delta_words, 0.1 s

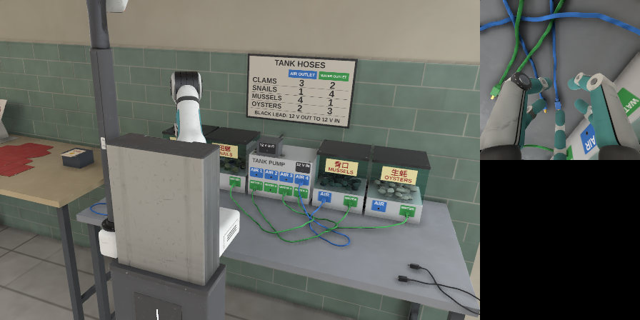R -233 684 1596, 2 100 5, 76 -5 65, 53, tips 0 -34 147, 32 -10 146, 20 28 147, -20 28 147, -32 -10 147. Base. Camera 751, 1 34 94, 100 -2 0

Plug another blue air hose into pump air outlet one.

R right 25 down 7 near 24 tipnear 2 cw 10 tipleft 1 close 1t500500500i501499500m500501500r500500500l500500500 B500500500
